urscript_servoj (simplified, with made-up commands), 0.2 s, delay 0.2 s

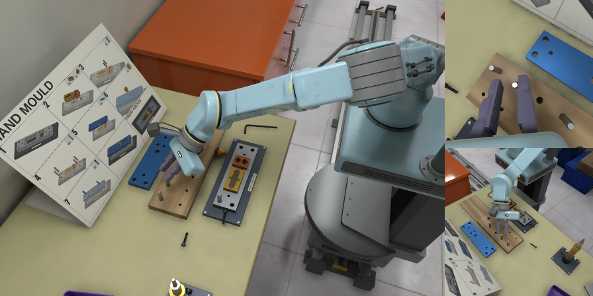R joints -71 59 -53 97 106 46 74, 581 434 819, 50 51 -70, 71 -71 -1, 20. Torso joints 428. Camera 289 852 1520, 21 -58 -79, -95 -33 -1
servoj([-1.2352, 1.0379, -0.9228, 1.7017, 1.8510, 0.7994, 1.2908])
rq_move(184)
set_torso([0.428])

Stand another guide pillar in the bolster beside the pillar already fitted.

servoj([-1.2348, 1.0552, -0.9188, 1.7036, 1.8814, 0.8043, 1.2682])
